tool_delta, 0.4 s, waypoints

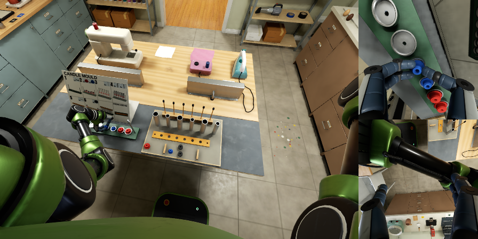R 373 182 66, 0 100 0, 18 0 98, 126, tips 0 -75 146, 12 74 147, -12 74 147. L -473 877 473, -1 100 -1, 68 1 73, 11, tips 0 15 129, 12 -13 131, -12 -14 130. Base. Head 10 59. Camera 1769, 0 86 52, 100 0 0

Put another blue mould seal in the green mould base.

R500500500500500500500 L500500507500500500489t500497499i500504498m500504498 B500500500
